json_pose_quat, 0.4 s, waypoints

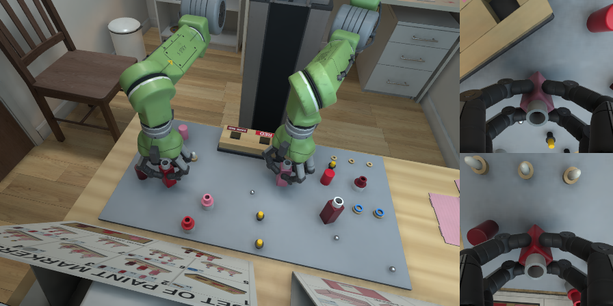R 559 -221 795, 0 0 -100, -13 99 0, 7, tips 18 -13 130, 18 11 130, -18 11 130, -18 -11 130. L 487 62 795, 0 0 -100, 55 83 0, 8, tips 18 13 130, 18 -11 131, -18 -11 130, -18 11 131. Base. Camera 913 -11 1326, -65 -11 -76, -21 98 4
{"right": {"position": [0.559, -0.221, 0.795], "rotation": [0.002, 0.064, -0.998, 0.001], "gripper": 0.007, "thumb": [0.018, -0.013, 0.130], "index": [0.018, 0.011, 0.130], "middle": [-0.018, 0.011, 0.130], "ring": [-0.018, -0.011, 0.130]}, "left": {"position": [0.487, 0.062, 0.795], "rotation": [0.000, 0.288, 0.958, -0.001], "gripper": 0.008, "thumb": [0.018, 0.013, 0.130], "index": [0.018, -0.011, 0.131], "middle": [-0.018, -0.011, 0.130], "ring": [-0.018, 0.011, 0.131]}, "base": [0.000, 0.000, 0.000]}

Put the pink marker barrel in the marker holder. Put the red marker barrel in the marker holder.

{"right": {"gripper": 0.000, "thumb": [0.018, -0.010, 0.128], "index": [0.018, 0.005, 0.127], "middle": [-0.018, 0.005, 0.127], "ring": [-0.018, -0.004, 0.126]}, "left": {"position": [0.475, 0.065, 0.822], "rotation": [-0.001, 0.296, 0.955, -0.001], "gripper": 0.000, "thumb": [0.018, 0.011, 0.129], "index": [0.018, -0.004, 0.127], "middle": [-0.018, -0.005, 0.127], "ring": [-0.018, 0.005, 0.128]}}
